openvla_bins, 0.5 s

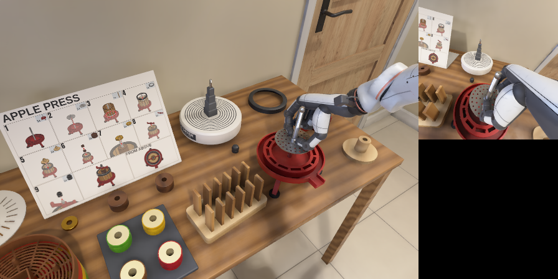R 242 2 833, -33 77 55, -35 -64 68, 9, tips 24 45 154, 26 86 156, 9 64 89, -14 61 79, -31 60 72. Base. Camera 711, 0 -72 -69

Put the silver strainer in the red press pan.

128 158 157 128 128 128 0 128 128 128 128 128 128 128 128 128 128 128 128 128 128 128 128 128 128
